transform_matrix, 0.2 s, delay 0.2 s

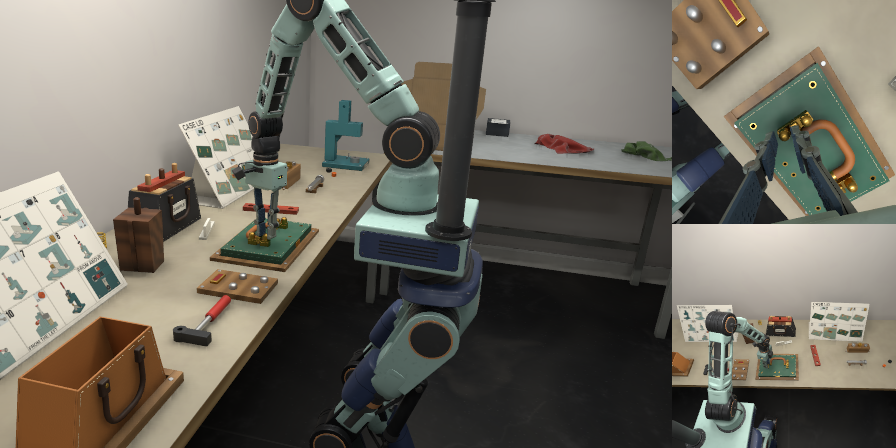R 416 -113 78, -1 0 -100, 95 -30 -1, 24. Base. Camera -178 1207 638, 27 -90 -35, -95 -30 4
matrix: 0.299 0.954 -0.006 0.416 0.954 -0.299 0.002 -0.113 0.001 -0.006 -1.000 0.078; gripper: 0.024
base: 0.000 0.000 0.000

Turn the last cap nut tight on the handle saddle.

matrix: -0.605 0.796 -0.004 0.417 0.796 0.605 0.004 -0.112 0.005 -0.001 -1.000 0.076
